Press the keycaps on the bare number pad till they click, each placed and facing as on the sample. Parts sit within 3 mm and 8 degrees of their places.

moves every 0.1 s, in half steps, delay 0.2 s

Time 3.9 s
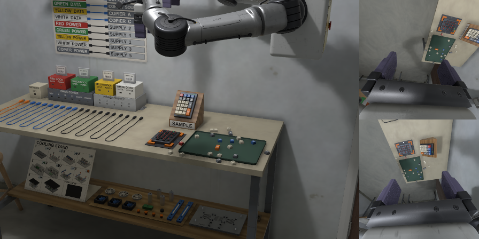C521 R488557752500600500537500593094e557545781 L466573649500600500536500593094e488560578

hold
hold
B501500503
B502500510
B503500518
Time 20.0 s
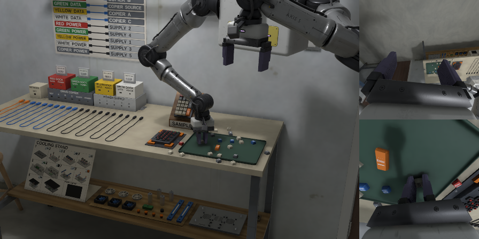C521 R523699697500600499402500479018e467609738 L537572529500600500422500563094e611560529

R450470515500420502500e452450491
R444484518500408500500e452448487
R442494518500402500500
R440500519500398500500
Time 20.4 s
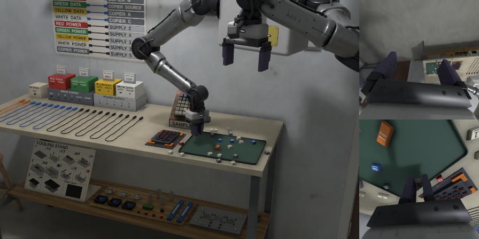C521 R516690700500600499420500440018e458600738 L537572529500600500422500563094e611560529

R440500519500398500500
R440500519502398500500
R440500521500400502500
R440500521500400500500e477458491
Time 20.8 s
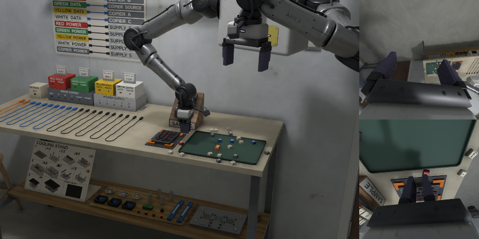C521 R503689704500600500481500402018e451589736 L537572529500600500422500563094e611560529

R440500521500400500500e482460499
R442502517500404500500e494466515
R450504517500410500500e499474518
R460506514500428500500e500482514
